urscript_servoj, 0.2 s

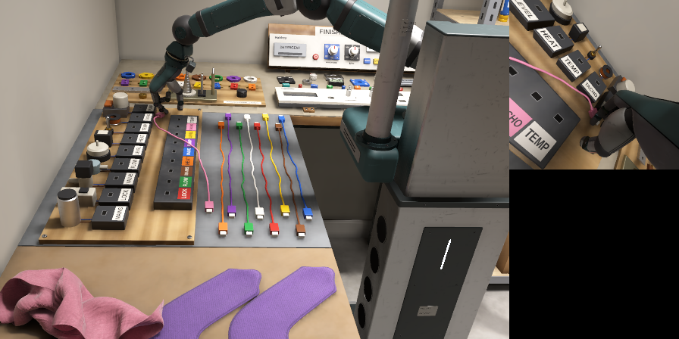R joints -65 60 56 43 -27, 351 633 43, 16 -31 -94, 4 95 -31, 14, tips 15 26 124, 15 68 125, 6 44 74. Torso joints 626. Base. Camera -991 534 608, 86 -10 -49, -8 -100 6
servoj([-1.1422, 1.0465, 0.9783, 0.7512, -0.4716])
rq_move(217)
set_thumb([0.015, 0.026, 0.124])
set_index([0.015, 0.068, 0.125])
set_middle([0.006, 0.044, 0.074])
set_torso([0.626])
set_base([0.000, 0.000, 0.0000])

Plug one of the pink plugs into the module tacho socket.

servoj([-1.1309, 1.0319, 1.0056, 0.7391, -0.4742])
rq_move(216)
set_index([0.015, 0.067, 0.125])
set_base([0.000, 0.000, 0.0006])
